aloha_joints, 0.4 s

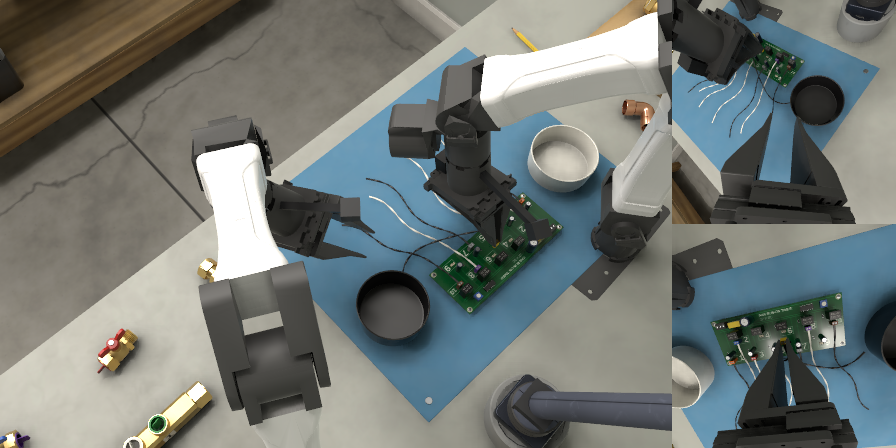R joints 33 1 123 68 81 38, 181 -156 55, -25 2 -97, 9 100 0, 7. L joints 32 34 75 82 49 44, 289 0 124, -47 -48 -74, -37 87 -33, 30. Camera 37 289 945, 32 -31 -90, -72 -69 -2
[0.553, 0.595, 1.315, 1.429, 0.851, 0.766, 0.40, 0.584, 0.017, 2.141, 1.183, 1.411, 0.658, 0.10]

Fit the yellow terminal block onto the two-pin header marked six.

[0.553, 0.591, 1.320, 1.429, 0.859, 0.755, 0.40, 0.593, 0.027, 2.141, 1.185, 1.420, 0.652, 0.00]
